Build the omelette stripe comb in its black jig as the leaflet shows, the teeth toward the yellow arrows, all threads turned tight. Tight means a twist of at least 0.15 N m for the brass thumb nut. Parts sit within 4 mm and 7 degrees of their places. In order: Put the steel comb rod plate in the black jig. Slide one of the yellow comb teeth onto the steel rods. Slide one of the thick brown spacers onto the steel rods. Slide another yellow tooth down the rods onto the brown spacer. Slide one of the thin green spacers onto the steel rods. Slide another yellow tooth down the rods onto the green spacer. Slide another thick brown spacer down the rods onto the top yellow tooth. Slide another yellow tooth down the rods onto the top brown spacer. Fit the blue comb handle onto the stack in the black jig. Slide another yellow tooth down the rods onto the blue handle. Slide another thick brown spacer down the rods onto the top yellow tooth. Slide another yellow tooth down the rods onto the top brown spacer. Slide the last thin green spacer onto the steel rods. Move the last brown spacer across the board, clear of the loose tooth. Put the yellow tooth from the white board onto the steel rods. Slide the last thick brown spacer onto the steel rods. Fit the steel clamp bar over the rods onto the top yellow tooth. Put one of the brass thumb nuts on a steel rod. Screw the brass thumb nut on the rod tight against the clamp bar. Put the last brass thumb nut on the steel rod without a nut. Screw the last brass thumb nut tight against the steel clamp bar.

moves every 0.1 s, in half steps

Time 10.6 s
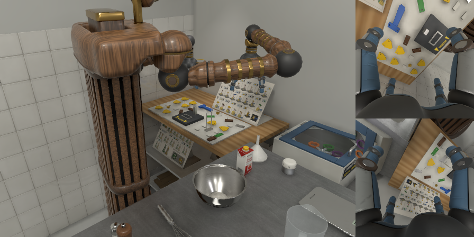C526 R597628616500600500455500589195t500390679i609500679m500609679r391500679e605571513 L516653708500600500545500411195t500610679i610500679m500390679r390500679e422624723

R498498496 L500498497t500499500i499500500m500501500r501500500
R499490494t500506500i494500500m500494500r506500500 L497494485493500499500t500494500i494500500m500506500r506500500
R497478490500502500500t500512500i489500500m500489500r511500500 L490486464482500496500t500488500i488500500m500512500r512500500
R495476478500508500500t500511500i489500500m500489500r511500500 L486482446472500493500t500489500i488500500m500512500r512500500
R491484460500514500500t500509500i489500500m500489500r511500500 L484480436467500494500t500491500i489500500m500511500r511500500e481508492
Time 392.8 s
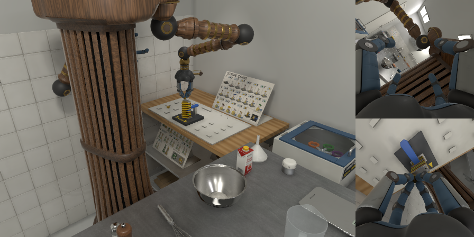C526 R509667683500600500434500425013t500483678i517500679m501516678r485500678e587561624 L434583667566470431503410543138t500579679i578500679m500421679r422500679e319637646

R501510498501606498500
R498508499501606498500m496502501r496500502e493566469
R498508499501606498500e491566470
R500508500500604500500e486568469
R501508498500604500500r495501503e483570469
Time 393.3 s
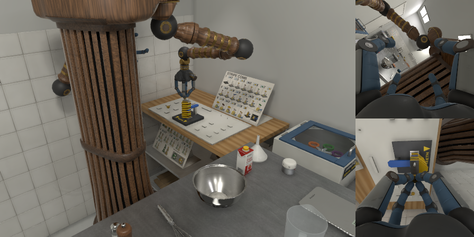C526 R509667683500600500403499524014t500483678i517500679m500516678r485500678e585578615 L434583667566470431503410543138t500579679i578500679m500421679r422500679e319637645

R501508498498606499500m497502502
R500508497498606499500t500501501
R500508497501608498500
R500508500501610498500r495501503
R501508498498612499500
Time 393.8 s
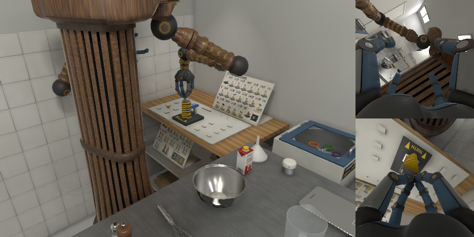C526 R509667683500600501470500595013t500484680i517500679m500516679r484500679e578598605 L434583667566470431503410543138t500579679i578500679m500421679r422500679e319637646

R500508497498612499500r495501503e455576473
R498510499500610500500t500500499m497503501e451574472
R500510500500610500500r494501503
R501508498500612500500
R500508497500612500500m501500500
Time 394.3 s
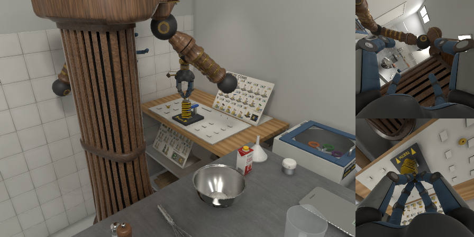C526 R509667683500600500567500574015t500483679i517499679m497519680r484501679e564619598 L435583667566470431503410543138t500579679i578500679m500421679r422500679e319637645

R498508499501610498500m503498499e425574479
R498508499500608497500r493499503e423568485
R500508497498604499500e437550489
R498506499501594498500r493498503e469524494
R501506498501560498500r494497503e492506497
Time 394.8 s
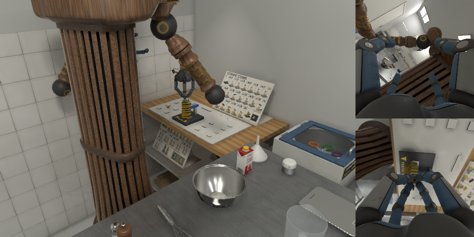C526 R509667683500600500600500496014t500484678i516499679m500518679r479501681e548634594 L434583667566470431503410543138t500579679i578500679m500421679r422500679e319637646

R501506498500524500500i500501500
Rr502499499
R500504497m501498499r505500498
Rt500498501i503502500m501500499r504500497
R500494497e515488504
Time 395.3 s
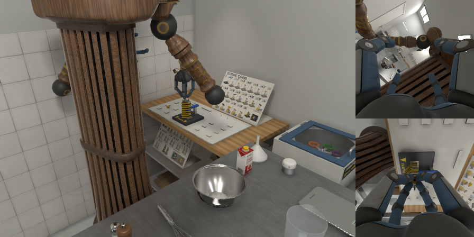C526 R509667683500600500599500486015t500483679i517500678m500518679r480499680e547634594 L434583667566470431503410543138t500579679i578500679m500421679r422500679e319637645

R500484497500496500500t500499501i501502500m500498499r505501497e531476512
R501484498500460500500m500499499e552458515
R501492498500418500500t500505497i494499497m500494497r507500497e569440516
R500498497500398500500t500501500i499499501m500500501r501500501e573428517
R500498497500394500500i500499501r499500501
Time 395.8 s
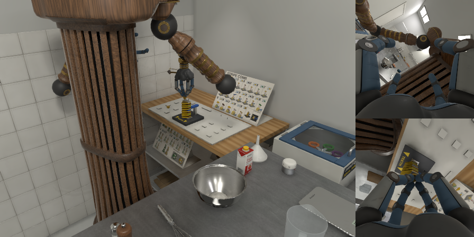C526 R509665683501600500593499538009t500485678i515501677m500514677r486500677e562621599 L435583667566469431503410543138t500579679i578500679m500421679r422500679e319637645

R501498498499394502500t500498501
R500498497499394502500e558424523
R500498497500394503500
R500498497500394503500
R500498497499396502500
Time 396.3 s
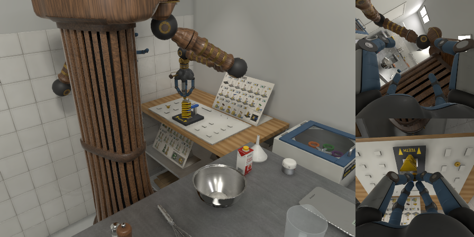C526 R509665683501600500506500600014t500483679i517500679m500517679r483500679e577601605 L435583667566469431503410543138t500579679i578500679m500421679r422500679e318637645

R500498497499396502500e536424531
R500498500499396502500
R500498500500398500500
R498498499500400500500
R498498496499400502500
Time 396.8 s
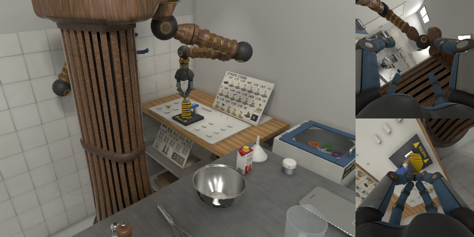C526 R509665683501600500420501559014t500483679i517500679m500517679r483500679e584582614 L435583667566469431503410543138t500579679i578500679m500421679r422500679e319637645

R500498497499400502500e515430530
R501498498500400500500
R500498500500398500500
R498498499499398502500
R500498497499400502500
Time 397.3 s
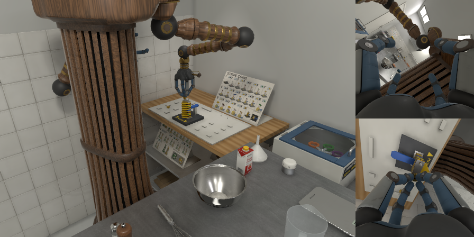C526 R509665683501600500406500467014t500483679i517500679m500517679r483500679e587564622 L435583667566469431503410543138t500579679i578500679m500421679r422500679e318637645

R500498497500400500500e501440528
R498500496500400500500
R498498499500400500500
R498498499499400502500
R500498497499400502500
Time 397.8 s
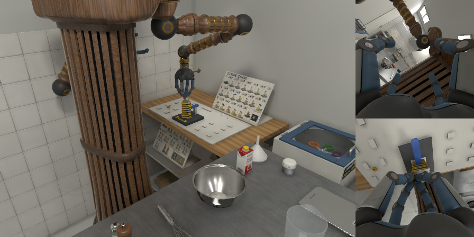C526 R509665683501600500474500403014t500483679i517500679m500517679r483500679e585549631 L434583667566469431503410543138t500579679i578500679m500421679r422500679e318636645

R500502497500412500500e489458527
R500514497502450501500
R498520499502498501500
R501512498500552500500
R501510498500590500500
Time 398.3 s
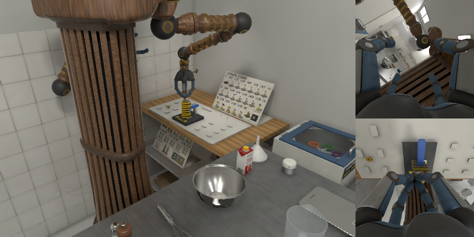C526 R509667683501600500480500402013t500483679i517499679m501516678r483500678e585547633 L434583667566470431503410543138t500579679i578500679m500421679r422500679e318636645

R501508498502604501500i500501500m499501501e509562466
R501508498502606501500e506562467
R500508500501606498500m498502501r500500501e505564468
R500508500501606498500t500501500i500502500e500570467
R500508500500606500500e499568466
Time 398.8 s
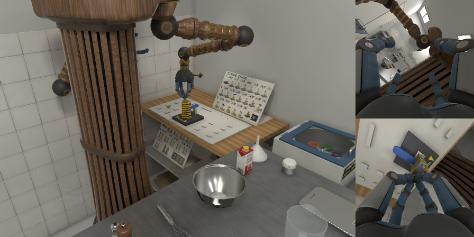C526 R509667683500600500407500463013t500483679i517499679m501516678r484500679e587563623 L434583667566470431503410543138t500579679i578500679m500421679r422500679e319637645

R501508498500606500500m498502502
R500508497501606498500m497502502
R500508497501606498500r499499500
R501508498501606498500m497503502
R500508500498606499500i500502501e481570472
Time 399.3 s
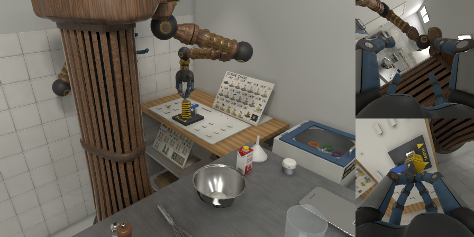C526 R509667683500600500419500558012t500484679i517500679m501515678r483500679e585581613 L434583667566470431503410543138t500579679i578500679m500421679r422500679e319637645

R500508500498606499500e477568474
R501508498500606497500e474572472
R501508498501606498500m497504502e469576468
R500508497500608500500i500501500r500501501e462578468
R501508498498610499500m497505503e455580470
